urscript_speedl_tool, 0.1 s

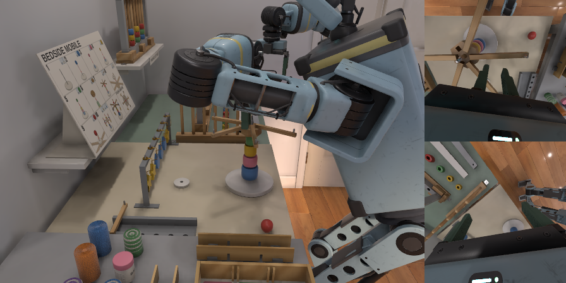R 227 331 1338, 0 100 0, 88 0 -48, 110. L 99 388 938, 2 100 0, -27 1 -96, 28. Base. Camera 653, 0 43 90, 100 1 0

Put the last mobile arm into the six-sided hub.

speedl(in_tool([0.000, 0.000, 0.000, 0.00, 0.00, 0.00]), a=5) # right
rq_move(0) # right
speedl(in_tool([-0.174, 0.143, 0.081, 0.02, -0.03, -0.89]), a=5) # left
rq_move(190) # left
set_base([0.000, 0.000, 0.00])
